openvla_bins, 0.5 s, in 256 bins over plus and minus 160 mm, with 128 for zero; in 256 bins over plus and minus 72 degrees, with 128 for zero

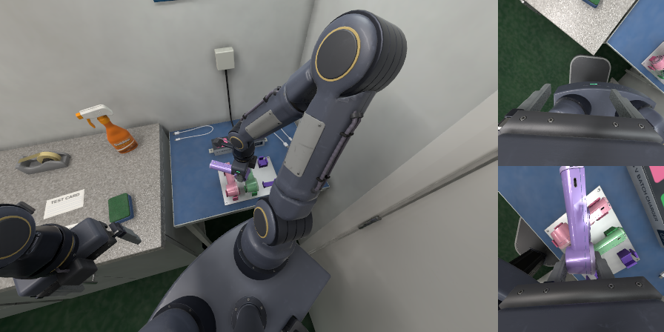R -25 27 712, -5 52 85, 27 -82 51, 45. L -287 193 383, 0 54 84, 69 -61 39, 110. Base. Head -45 58. Camera 736, 0 -53 -85

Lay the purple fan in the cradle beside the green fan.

182 126 130 124 165 183 81 128 128 128 128 128 128 255 128 128 128 128 128
